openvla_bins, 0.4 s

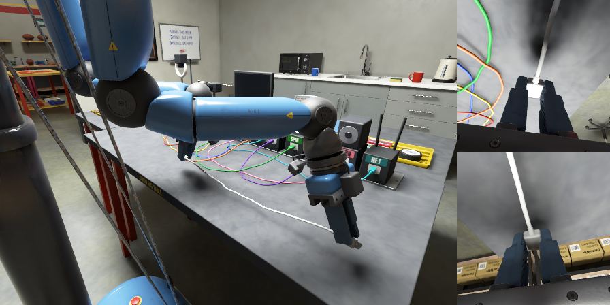R 219 151 442, 29 96 5, 76 -26 60, 19. L -147 8 793, -28 72 63, -72 28 -64, 19. Base. Camera 377, -1 -92 -39

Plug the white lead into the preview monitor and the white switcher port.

138 69 170 127 92 112 0 154 83 154 127 163 141 0 128 128 128
